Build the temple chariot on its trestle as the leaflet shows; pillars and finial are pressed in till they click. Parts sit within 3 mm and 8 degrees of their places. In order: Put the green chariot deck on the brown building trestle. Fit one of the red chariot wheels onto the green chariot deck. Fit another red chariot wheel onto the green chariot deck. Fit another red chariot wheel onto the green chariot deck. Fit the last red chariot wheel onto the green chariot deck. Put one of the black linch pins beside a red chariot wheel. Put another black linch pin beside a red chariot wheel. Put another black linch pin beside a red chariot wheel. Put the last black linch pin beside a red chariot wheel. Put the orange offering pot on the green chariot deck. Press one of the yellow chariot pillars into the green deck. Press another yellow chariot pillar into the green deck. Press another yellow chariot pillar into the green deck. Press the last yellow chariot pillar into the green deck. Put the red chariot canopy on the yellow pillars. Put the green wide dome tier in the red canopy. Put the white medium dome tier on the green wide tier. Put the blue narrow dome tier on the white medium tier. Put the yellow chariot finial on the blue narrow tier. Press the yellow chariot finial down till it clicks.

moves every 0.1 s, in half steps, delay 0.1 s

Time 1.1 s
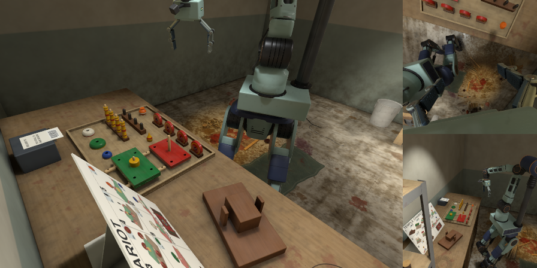C534 R497558485508599512405504531138e574465497

hold
B500501498
B501505494
B503510487
B505515481
B506520475
B507524469
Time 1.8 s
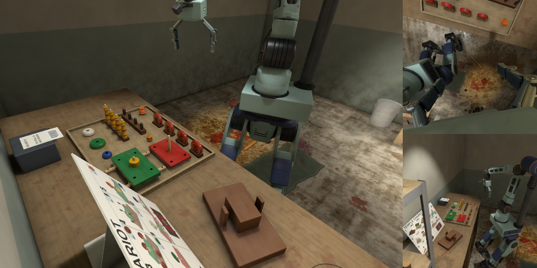C534 R500558486508599511406504534138e578465494

B508527464
B510530460
B511533457
B511535455
B511536452
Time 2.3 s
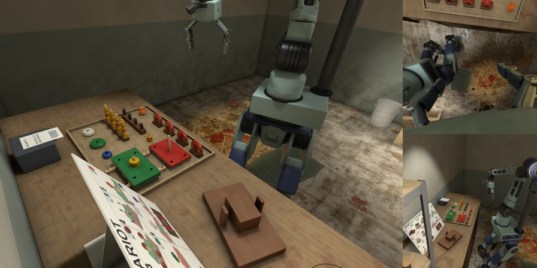C534 R515558487510599510412504547138e593465485

B512537451
B512537451
B511536453
B511534455
B510532458
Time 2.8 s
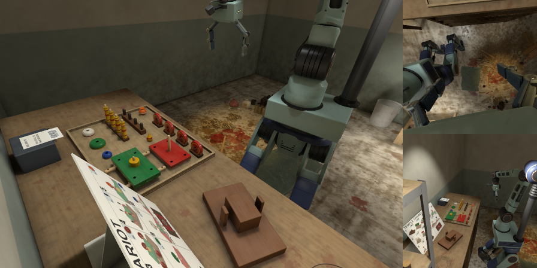C534 R534558485511599508421504562138e611465469

B509529461
B508526465
B507523470
B506519476
B504514482
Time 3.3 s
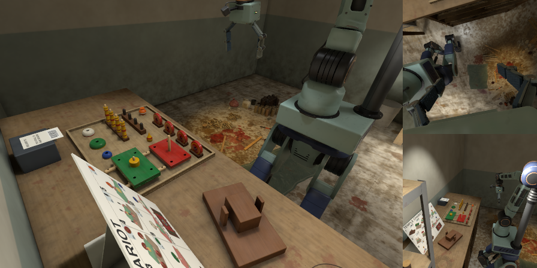C534 R550558481512599506432504573138e623465453

B503509488
B501504494
hold
hold
hold
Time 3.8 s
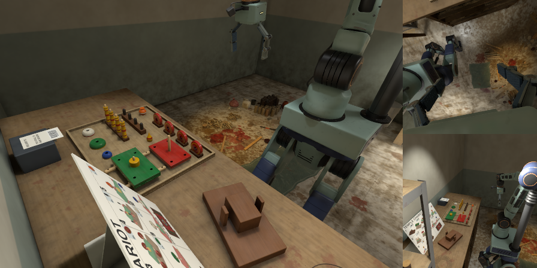C534 R553558480513599506434504575138e625465451

hold
R488506488500500500460
R472512474499500502460
R450520455499500502460
R437526445499500502460e434486457
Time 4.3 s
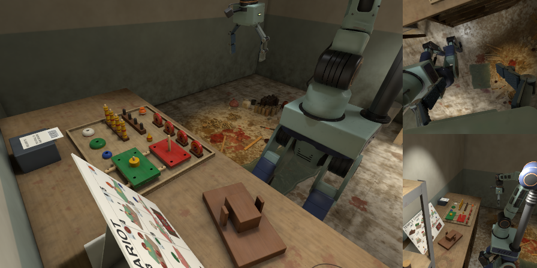C534 R549560476512599506434504575122e619464447

R443524450499500502460
R460518462499500502460e449492444
R469512471498500504464e464494459
R469512473e482500505
R463514470498500504500e494510561
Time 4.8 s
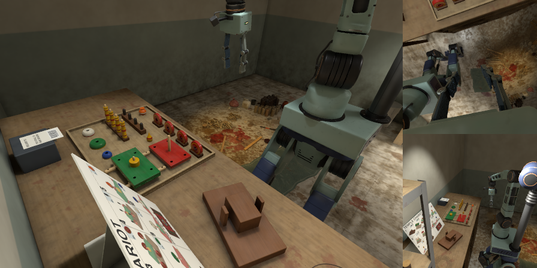C534 R537565465511599506434503575051e606462437

R445522456498500504500e479520589
R429528439498500504500
R421532431498500504500
R422532430498500504500
R424530430498498505500
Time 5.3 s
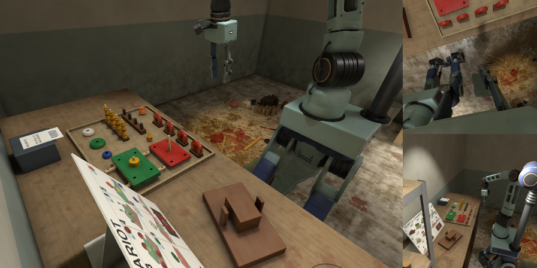C534 R521572450510599504434503575050e593469458

R424528430498498505500
R424528430498500505500
R424530430498500505500
R423530432498500505500e421536491
R423530432498500505500
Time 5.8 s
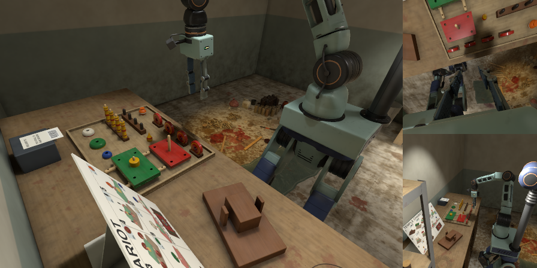C534 R501581431507600503434502575050e570479461

R423530432498500505500
R423530432498500505500
R425528433498500505500
R425528433498500505500
R425528433498500505500
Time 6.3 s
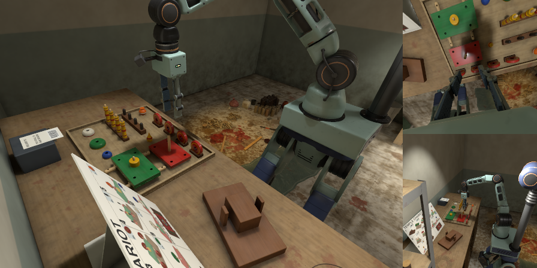C534 R483588414505600502434502575050e552490455

R423528432498500505500
R426530436498500505500
R428530437498500505500e444566453
R435532444498500505500e453566454
R447534456e463554455
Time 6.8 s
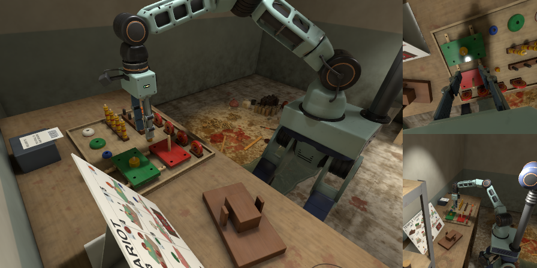C534 R463597396502600501434501575050e535507442

R468530474
R486520492
R496510500
hold
hold
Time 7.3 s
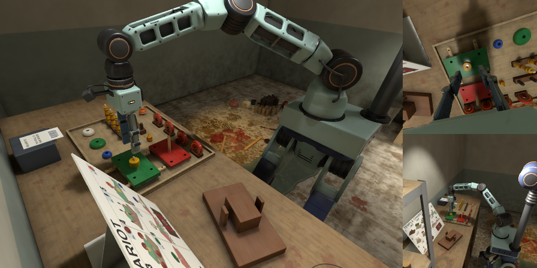C534 R456604389500600500434500575050e529516435

hold
hold
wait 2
R503512497
R506526492500498500500
R507544490
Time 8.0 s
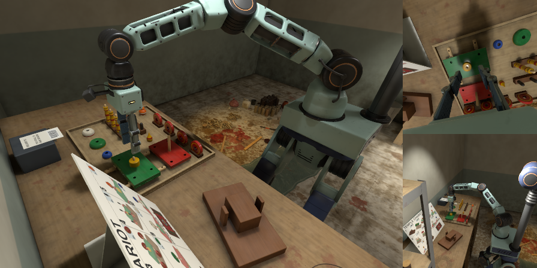C534 R456605389500600500434500575050e529516435

R505556489500498500500
R503554493
R501542498
R499524502
R499514502
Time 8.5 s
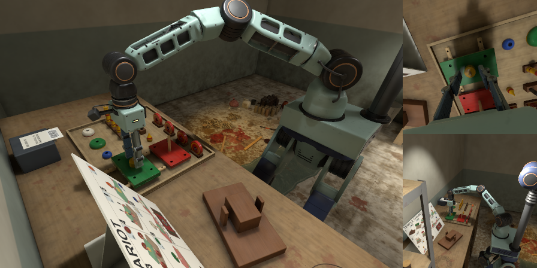C534 R457617387500600500432500574050e527522435

hold
hold
R500500500500500500470
hold
hold
